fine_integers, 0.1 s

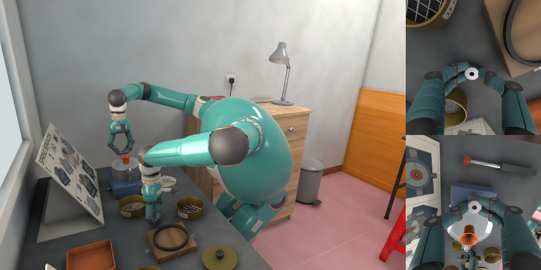R 512 -94 914, 0 0 -100, -93 -35 1, 16, tips 0 -17 144, 12 17 146, -12 16 146. L 426 257 797, 0 0 -100, 39 92 0, 15, tips 0 16 144, 12 -15 145, -12 -17 146. Base. Camera 500 985 1348, -30 -90 -33, -95 31 2
51195,-9431,91422,25820,-17820,-45,1646,0,-1708,14444,1152,1671,14586,-1151,1625,14575,42620,25738,79743,-6164,-30772,39,1531,0,1610,14417,1151,-1525,14528,-1151,-1738,14591,0,0,0

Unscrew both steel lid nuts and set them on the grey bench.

51196,-9432,91522,28167,-13806,-34,98,0,1392,12644,1152,-929,13286,-1152,-875,13375,42620,25736,79725,-6162,-30771,33,35,0,-1394,12717,1151,779,13428,-1152,973,13291,5,0,0
